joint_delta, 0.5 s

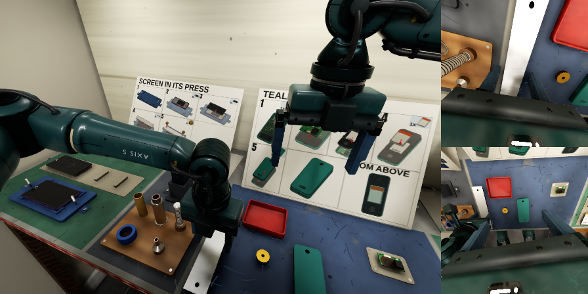R joints 120 29 -92 98 -62 98 -109, 407 -89 226, 0 0 -100, 0 -100 0, 110. L joints 103 30 -104 118 -84 78 -104, 365 76 27, 1 0 -100, -17 -99 0, 57. Torso joints 265. Base. Camera 118 16 416, 84 15 -52, 18 -98 0

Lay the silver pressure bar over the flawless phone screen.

L483502489500476484507476 B500500500
